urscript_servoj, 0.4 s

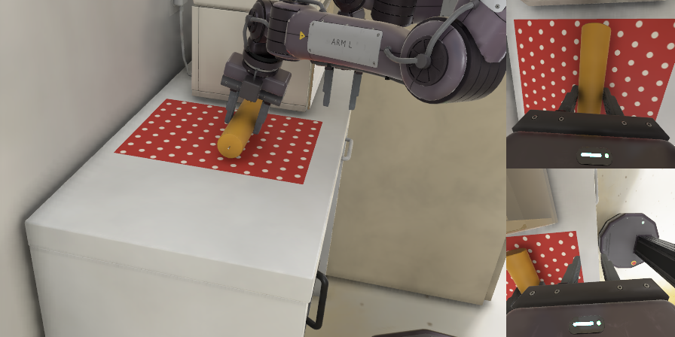R joints -15 10 -25 111 43 -94 69, 341 -163 71, 0 0 -100, -100 -8 0, 38. L joints 17 -3 -38 70 -15 -69 -32, 500 -63 39, 24 -14 -96, -97 -8 -23, 45. Torso joints 839. Base. Camera 212 851 487, 24 -83 -50, -95 -31 6
servoj([-0.2619, 0.1779, -0.4320, 1.9401, 0.7422, -1.6442, 1.2106]) # right
rq_move(167) # right
servoj([0.3002, -0.0592, -0.6684, 1.2251, -0.2659, -1.2008, -0.5635]) # left
rq_move(150) # left
set_torso([0.839])
set_base([0.000, 0.000, 0.0000])

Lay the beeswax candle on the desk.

servoj([-0.2602, 0.1762, -0.4306, 1.9376, 0.7413, -1.6445, 1.2094]) # right
servoj([0.3110, -0.0561, -0.6908, 1.1854, -0.2487, -1.1634, -0.5618]) # left
rq_move(113) # left
